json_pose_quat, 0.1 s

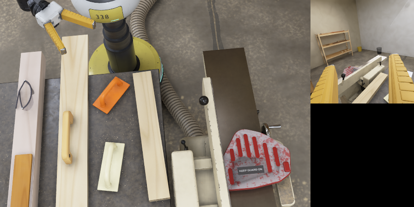R 518 -39 1274, 70 71 -7, 72 -70 7, 111. Camera 1313 209 2349, -44 -2 -90, 7 100 -5
{"arm": {"position": [0.518, -0.039, 1.274], "rotation": [0.243, -0.665, -0.305, -0.637], "gripper": 0.111}}

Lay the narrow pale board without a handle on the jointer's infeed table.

{}
